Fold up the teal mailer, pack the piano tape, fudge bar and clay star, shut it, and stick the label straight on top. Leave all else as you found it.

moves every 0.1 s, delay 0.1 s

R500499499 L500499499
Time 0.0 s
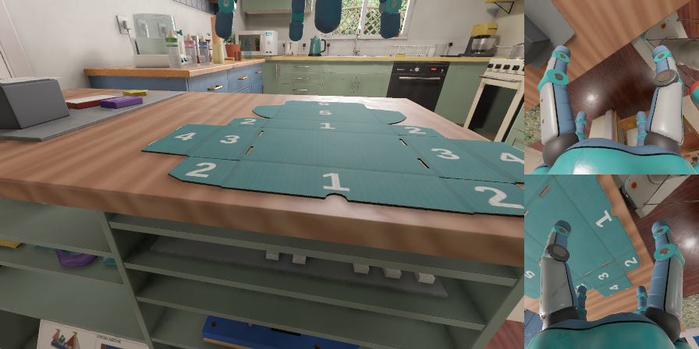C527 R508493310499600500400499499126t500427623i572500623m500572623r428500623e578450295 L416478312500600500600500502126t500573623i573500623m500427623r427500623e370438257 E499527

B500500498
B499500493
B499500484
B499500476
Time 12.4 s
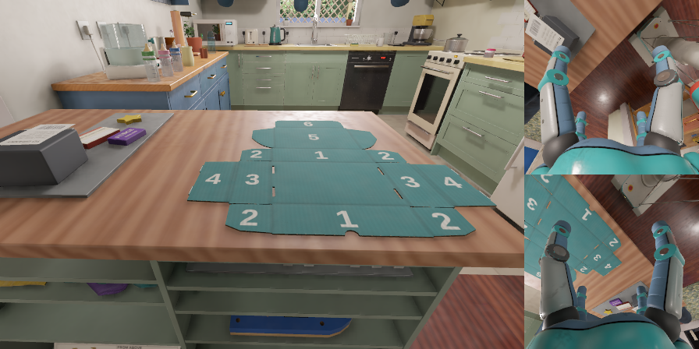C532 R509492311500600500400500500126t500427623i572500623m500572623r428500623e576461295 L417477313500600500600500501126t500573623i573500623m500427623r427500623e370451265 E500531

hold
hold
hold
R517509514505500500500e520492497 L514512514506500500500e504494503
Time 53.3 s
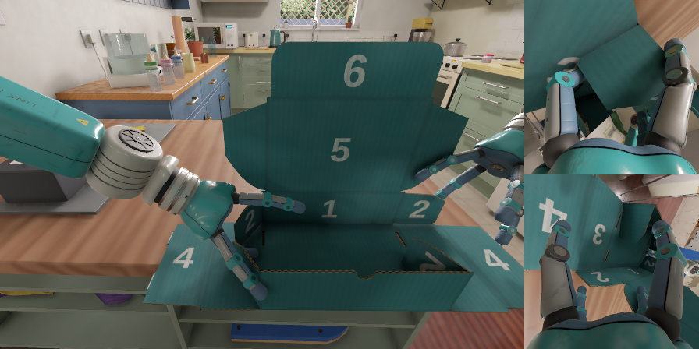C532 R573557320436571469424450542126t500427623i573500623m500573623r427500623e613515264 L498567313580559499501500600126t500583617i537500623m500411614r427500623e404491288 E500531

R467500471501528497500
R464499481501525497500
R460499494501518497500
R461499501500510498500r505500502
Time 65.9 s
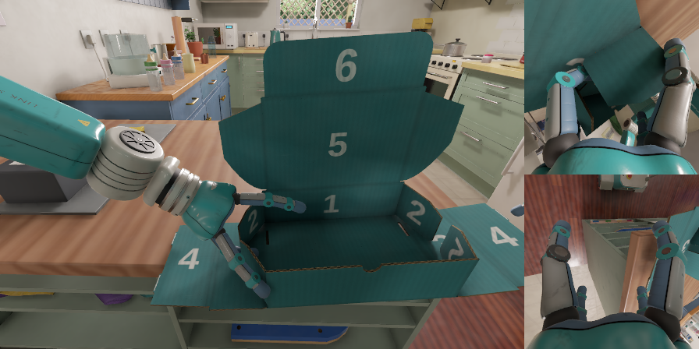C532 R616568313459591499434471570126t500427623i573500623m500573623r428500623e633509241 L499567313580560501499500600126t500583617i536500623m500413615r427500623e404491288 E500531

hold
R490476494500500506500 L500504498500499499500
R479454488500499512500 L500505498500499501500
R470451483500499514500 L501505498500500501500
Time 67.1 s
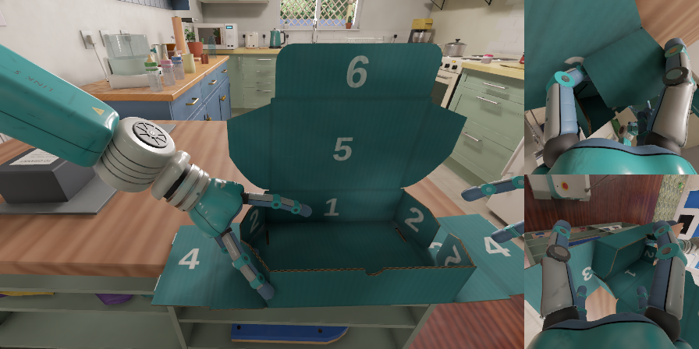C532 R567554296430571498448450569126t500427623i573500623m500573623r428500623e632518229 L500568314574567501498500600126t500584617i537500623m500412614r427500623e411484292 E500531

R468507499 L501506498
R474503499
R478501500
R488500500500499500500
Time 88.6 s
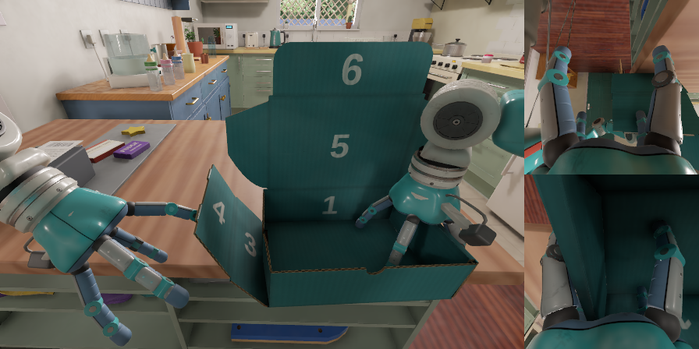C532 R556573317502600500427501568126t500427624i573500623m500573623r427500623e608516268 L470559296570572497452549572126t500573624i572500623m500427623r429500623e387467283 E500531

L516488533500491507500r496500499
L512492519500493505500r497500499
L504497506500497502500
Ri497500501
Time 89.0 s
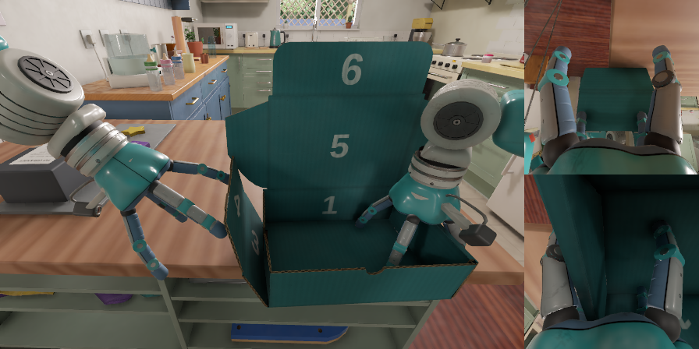C532 R556573317502600500426501568126t500427624i573500623m500573623r427500623e608516268 L475555310564577503442546568126t500573624i572500623m500427623r426500623e398459288 E500531

Lr499500499
Rm500486504
hold
L500499499
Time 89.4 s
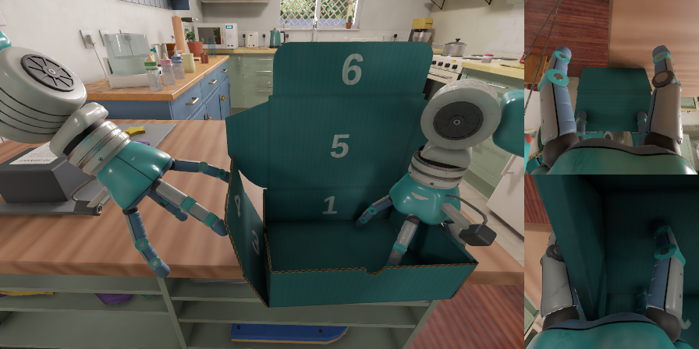C532 R556573317502600500426501568126t500427624i573500623m500573623r427500623e608516268 L475555310564577503442546567126t500573624i572500623m500427623r426500622e398459288 E500531

L501499498r500500501
hold
Lr501500501
Lr502500501
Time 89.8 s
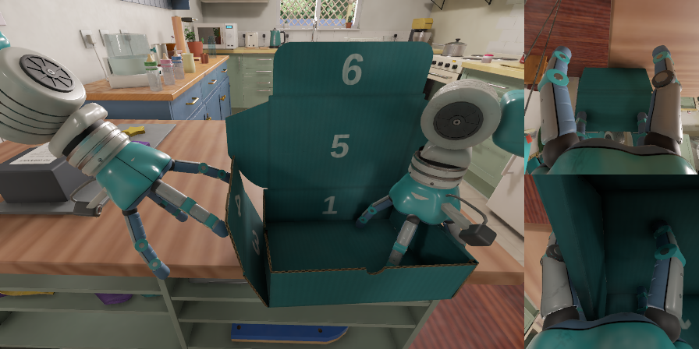C532 R556573317502600500426501568126t500427624i573500623m500573623r427500623e608516268 L475555310564577503442546567126t500573624i572500623m500427623r425500623e398459288 E500531

Lr502500500
Lr502500500e497503499
hold
Le494506498
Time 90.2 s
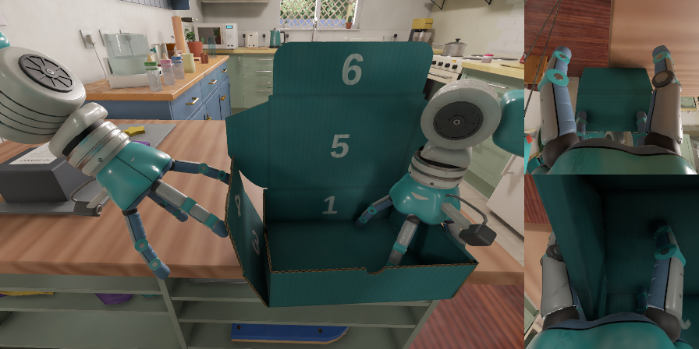C532 R556573317502600500426501568126t500427624i573500623m500573623r427500623e608516268 L475555310564577503442546568126t500573624i572500623m500427623r428500623e398460288 E500531

Le491508497
hold
Le492508497
Lm500499499e490511496
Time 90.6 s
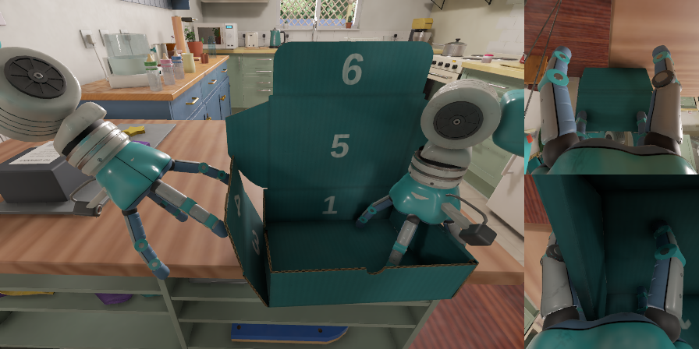C532 R556573317502600500427501568126t500427624i573500623m500573623r427500623e608516268 L475555310564577503442546567126t500573624i572500623m500428624r428500623e396462287 E500531

Le490513496
Re495500502 Le489514495
Ri498500501 Le489516494
Lm500498500e488518493
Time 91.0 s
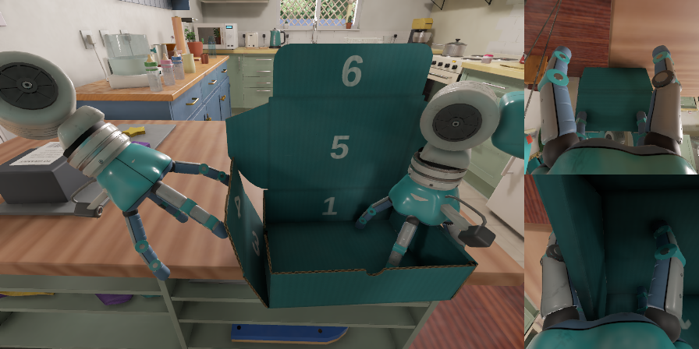C532 R556573317502600500426501568126t500427624i573500623m500573623r427500623e608516268 L475555310564577503442546567126t500573624i572500623m500428623r428500623e390470285 E500531

L504497501500500502500t500495499i495500500m500505500r505500500e494516496
L515489502500500507500t500495500e514495508
L525485502500500512500i495500500m500505500r505500500e534477519
L530486502500500515500t500496500i496500500m500504500r504500500e544469520
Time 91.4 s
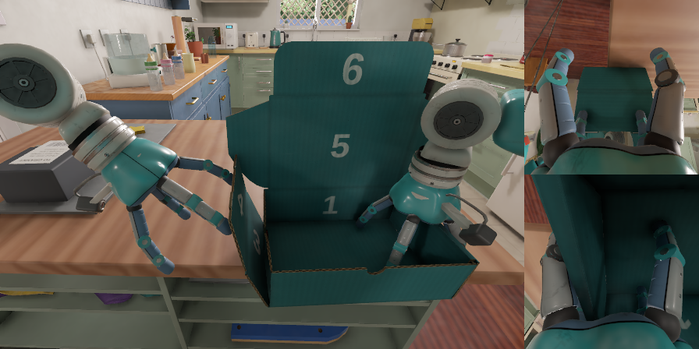C532 R556573317502600500427501568126t500427624i573500623m500572623r427500623e609515268 L480553310559581503439542568122t500569623i568500623m500433623r433500623e395468287 E500531

L529490501499500515500i496500500m500505500r504500500e547474517
L526495501499500514500t500497500i496500500r504500500
L524497501499500513500t500497500i496500500m500504500r504500500
L522501500499500512500t500497500i496500500m500504500r504500500
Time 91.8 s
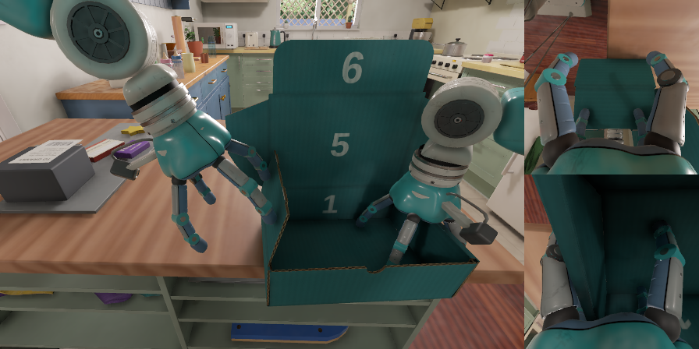C532 R556573317502600500426501568126t500427624i573500623m500572623r427500623e608515268 L490549311542591502432530567114t500565624i563500624m500438623r438500623e410460292 E500531

L520503499499500511500t500497500i496500500m500504500r504500500
L517506499500501510500t500497500i496500500m500504500r504500500
L514508499500501509500t500497500i496500500m500504500r504500500
L512510500499500508500t500496500i496500500m500504500r504500500
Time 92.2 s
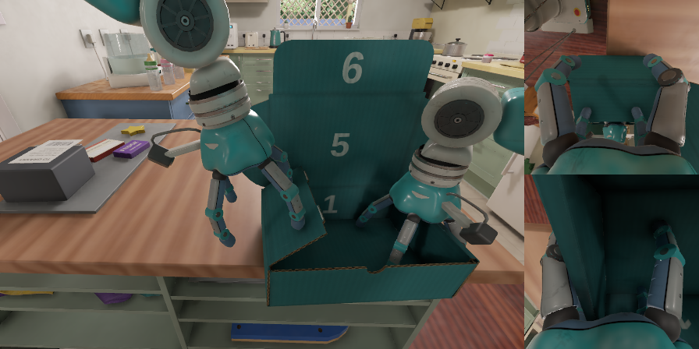C532 R556573317502600500426501568126t500427624i573500623m500573623r427500623e608515268 L498551311525597502428517567104t500560624i558500623m500443623r444500623e429459295 E500531

L510512500499500508500t500496500i496500500m500505500r505500500
L508513500499501509500t500496500i496500500m500505500r505500500
L506513499499501509500t500496500i496500500m500505500r505500500
L504513499499500508500i496500500m500505500r505500500
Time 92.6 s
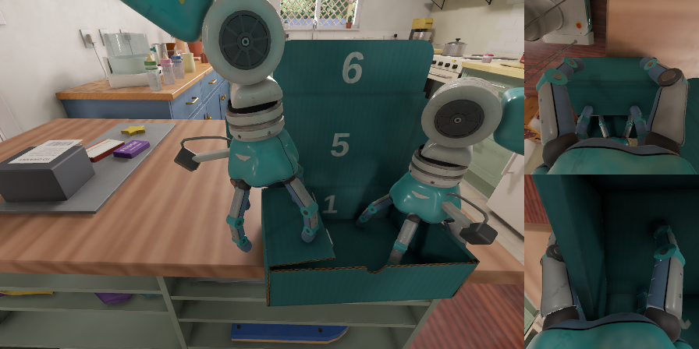C532 R556573317502600500426501568126t500427624i573500623m500573623r427500623e608515268 L502555312514599501426510567095t500556624i554500623m500447623r447500623e437462295 E500531

Rm500487504 L501513499500500508500t500497500i496500500m500505500r506500501
L499513499500500507500t500496500i495500500m500505500
L498511500499500506500t500496500i495500500m500505500r505500500
L498508502t500496500i495500500m500505500r505500500
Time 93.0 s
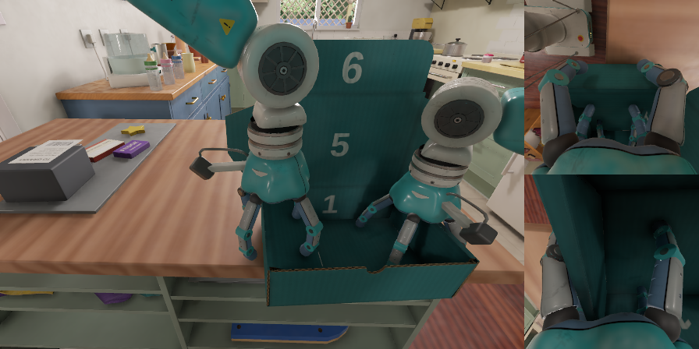C532 R556573317502600500426501568126t500427624i573500623m500573623r427500623e608515268 L502561312503600500426502567086t500552624i549500623m500452623r451500623e444466294 E500531

Rm500487505 L499504504500500501500t500497500i495500500m500505500
L498503503t500497500i495500500m500505500r505500500
L498503502t500497500i495500500m500505500r505500500
L497502501t500496500i495500500m500505500r505500500
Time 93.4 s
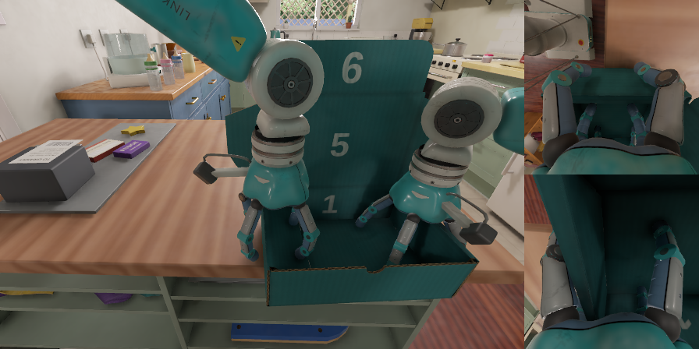C532 R556573317502600500427501568126t500427624i573500623m500573623r427500623e608515268 L502563312500600500426500567078t500547624i543500623m500456623r455500623e446468294 E500531

L497502500t500496500i495500500m500499500r500500501
Rm500487504 L497503500t500495500i495500500m500499500r499500500
Lt500495500i495500500
L498502501t500495500i495500500
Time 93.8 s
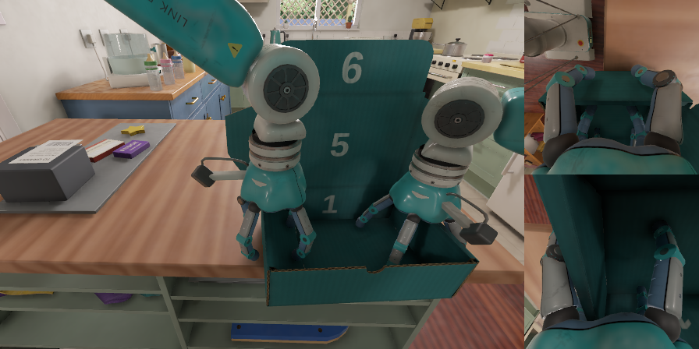C532 R556573317502600500427501568126t500427624i573500623m500573624r427500623e608515268 L501565312500600500426500567072t500542624i537500623m500457623r456500623e446469294 E500531

L498503501t500494500i494500500
L498503500t500494500i494500500
Rm500487503 L498502500t500494500i494500500
L498503500t500494499i494500500
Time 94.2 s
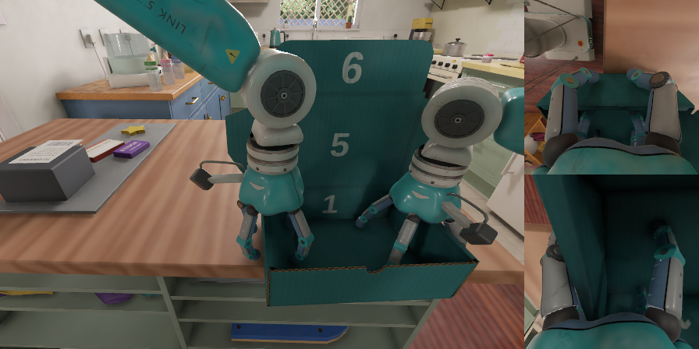C532 R556573317502600500427501568126t500427624i573500623m500573624r427500623e608515268 L501566312500600500426500567066t500536624i532500623m500456623r456500623e445470294 E500531

L498503500t500494500i494500500
L498503500t500494500i494500500
L498503500t500495500i494500500
L498503500t500494500i494500500
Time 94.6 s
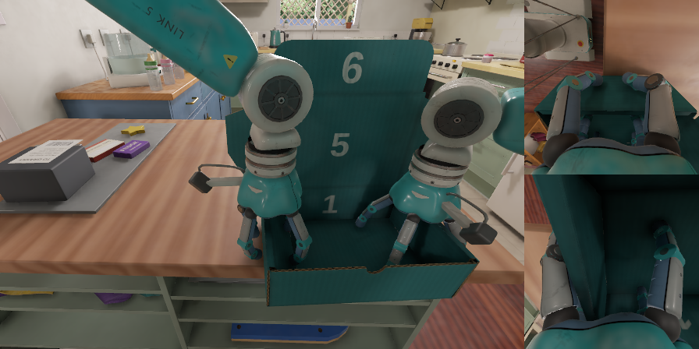C532 R556573317502600500427501568126t500427624i573500623m500573623r427500623e608515268 L500567312500600500426500567058t500528623i525500623m500456623r456500623e445470294 E500531

L498502500t500494500i494500500
L498501500t500495500i494500500
Rm500487505 L498501500t500494500i494500500
L498501500t500494500i494500499
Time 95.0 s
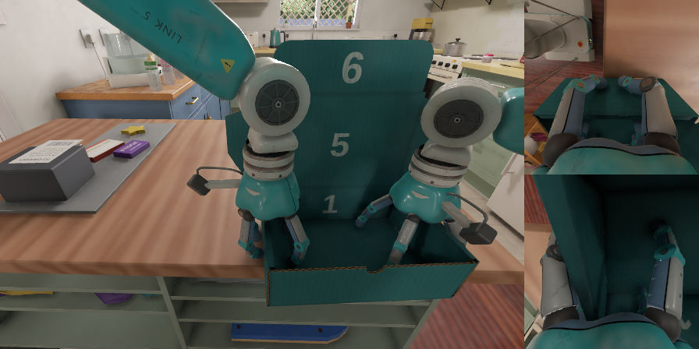C532 R556573317502600500427501568126t500427624i573500623m500573623r427500623e608515268 L499568312500600500426500567051t500521623i518500624m500456623r456500623e445471294 E500531

L498500500t500494500i494500499
Lt500494499
L499500501t500494499i499500499
L498500501t500495500
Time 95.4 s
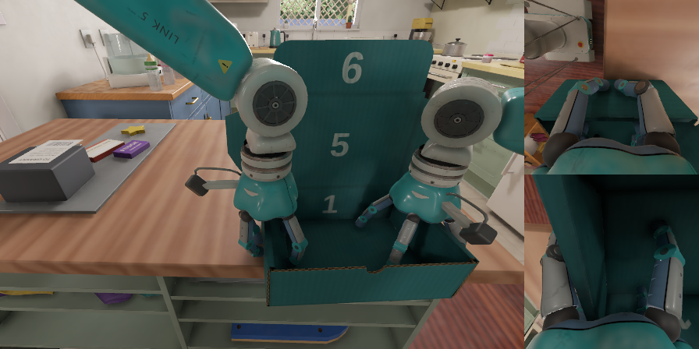C532 R556573317502600500427501568126t500427624i573500623m500573623r427500623e608515268 L499568312500600500426500567044t500513623i513500624m500456623r455500623e444471294 E500531

L498500500t500494497i488500494m500513499r513500499
L498500500t500485490i474500484m500530492r530500493
L498499500t500477481i466500472m500543482r542500483
L498499500m500542481r541500482
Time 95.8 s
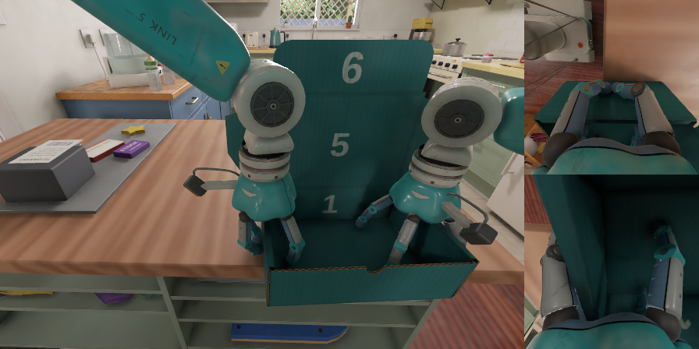C532 R556573317502600500427501568126t500427624i573500623m500573623r427500623e608515268 L498568312500600500426500567034t500508621i508500621m500460623r460500623e444471294 E500531

L498499500t500483488i473500478m500535486r534500487
Lt500488492i478500484m500527491r526499491
Ri497500501m500487504 Lt500486490i476500481m500523491r522500492
Lt500483487i472500476m500525489r525500490
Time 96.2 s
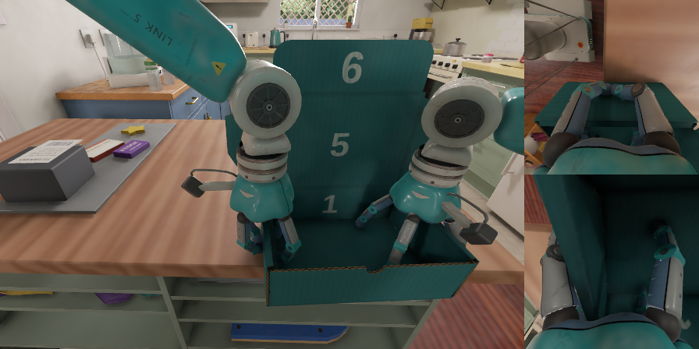C532 R556573317502600500427501568126t500427624i573500623m500573623r427500623e608515268 L498568312501600500426501567024t500507620i506500620m500469621r469500621e443471294 E500531

Lt500481485i470500472m501529486r529500487
Lm501530486
Li471500473m501529486r529500486
Lm501526487
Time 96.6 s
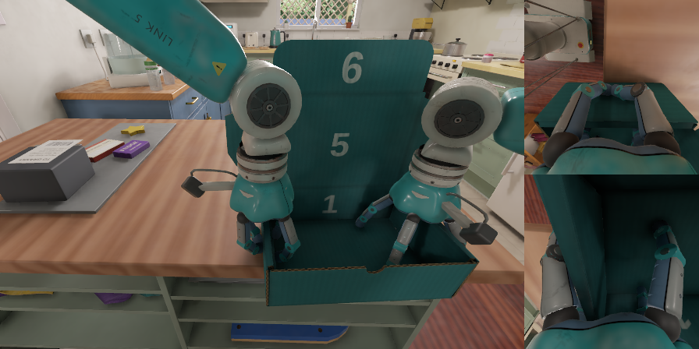C532 R556573317502600500427501568126t500427624i573500623m500573623r427500623e608515268 L498568312500600500426500567017t500506619i505500620m500475620r475500620e443471294 E500531

Lt500482487i471500477m501518491r518500491
Lt500482489i472500479m501515493r515500493
L501496500t500480487i469500476m501519491r518500491
Lt500483489i474500480m502513494r512500494
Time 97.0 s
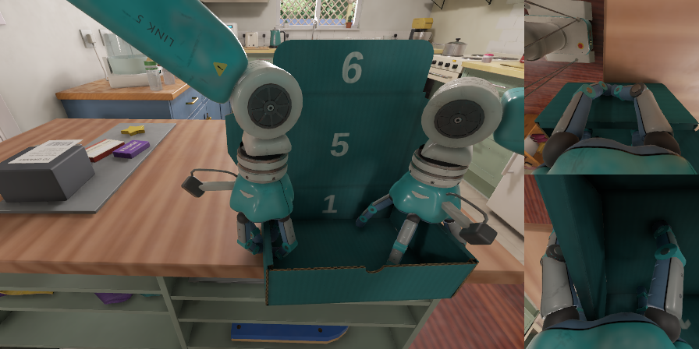C532 R556573317502600500427501568126t500427624i573500623m500573623r427500623e608515268 L498568312500600500426500567012t500505620i505500621m500480619r479500619e444471294 E500531

Lt500484490i475500481m502511495r511500495
Lm502511494
Ri497500502 Lt500483489m502512494
Lm502512494
Li474500480m502512494
Rm500488503 Lt500487491i479500485m502506497r506500497
Ri497500501 L501499500t500491494i484500490m502500499r500500499
L501500500t500493496i487500493m502497501r497500501
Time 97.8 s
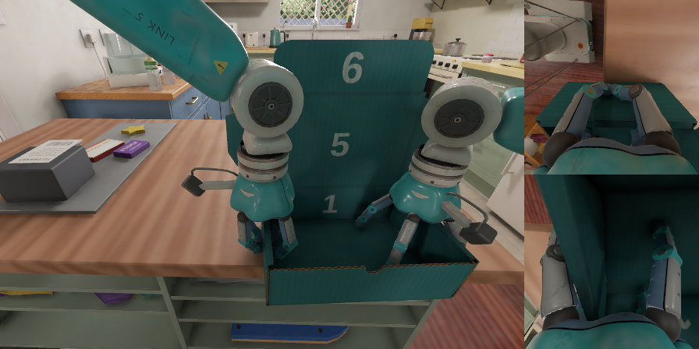C532 R556573317502600500427501568126t500427624i573500624m500573623r427500623e608515268 L498568312500600500426500567013t500506621i505500622m500479620r479500620e444470294 E500531

Rm500488504 L501501500i488500493m502497500r497500500
L501502500i487500493m502500500r499500500
L501503500t500492497i487500494m502500500r499500500
L501504500t500493498i488500495m502498501r498500501
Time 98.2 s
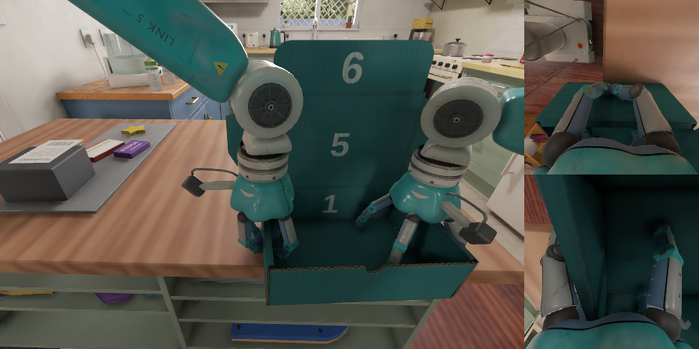C532 R556573317502600500427501568126t500427624i573500623m500573623r427500623e608515268 L498568312500600500426500567016t500506622i506500622m500476620r476500620e444471294 E500531

Li489500495m502497501r497500501
Lt500494497i490500495m502497501r496500501
Lt500493497i489500495r498500500
Ri497500500 Lr499500500
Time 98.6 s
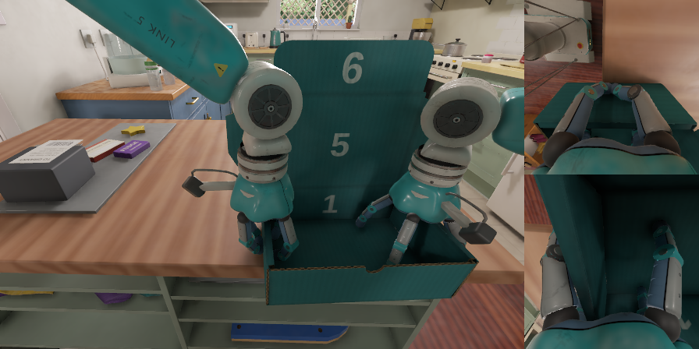C532 R556573317502600500427501568126t500427624i573500623m500573623r427500623e608515268 L498569313500600500426500567019t500506623i506500624m500474621r473500621e444471294 E500531

Lt500501500i499500500m500501502r501500502
Rm500487505
R502497497 L501502499i499500499m500503501
R503483497 L500501499m500505500r504500501
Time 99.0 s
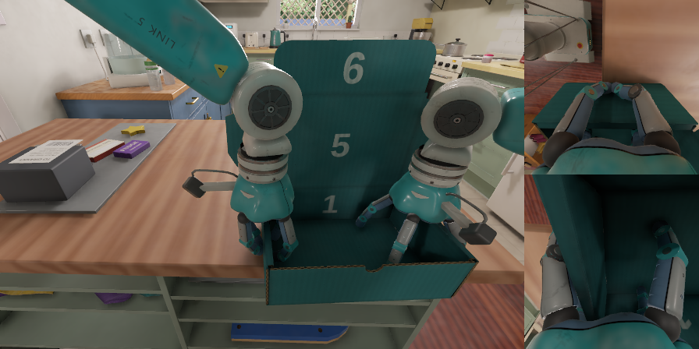C532 R556573317502600500427501568126t500427624i572500623m500573623r427500623e608515268 L498569313500600500426500567020t500508624i507500624m500474623r473500623e444471294 E500531

R504466497i499500501 L500500498m500505500r505500500
R505454497i502500500m500503499 L499498498m500505500r505500500
R507449495500502500500m500510497 L499498498t500495498i492500496m500506498r506500498
R509447493500505503500m500510496e518471502 L499498498t500486492i478500486m500519491r519500491
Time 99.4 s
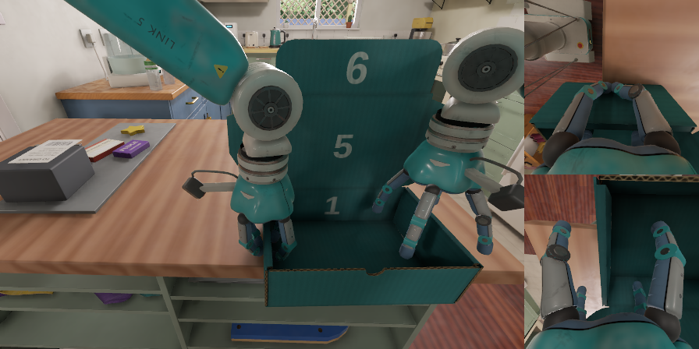C532 R558557316504600499427504568123t500427624i572500623m500564627r427500623e611510270 L498569312500600500426500567017t500508624i508500624m500477624r476500624e444471294 E500531

R513451488500513507500m500507497e526472493 L500497499t500477483i467500472m500531480r531500480
R517457482500522512500e531482480 L499497499500501500500t500474478i463500463m500535474r535500475
R518462478500527515500 L493498502t500478483i467500470m500529481r528500482
R518462478500528516500 L485498507t500482487i472500477m500523486r522500487
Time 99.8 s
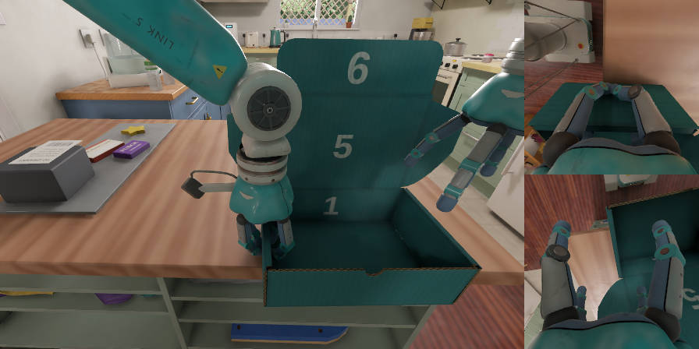C532 R564538310490600500446495584126t500427623i573500623m500572623r427500623e622501266 L497569312500600499426500568010t500505622i505500623m500482622r481500621e443471294 E500531

R518463478500528515500 L480499510
R518464478500527515500 L479499510500501500500i471500477
R513475484500519511500 L479498510t500480485i469500473m500526484r525500485
R505489493 L479498510
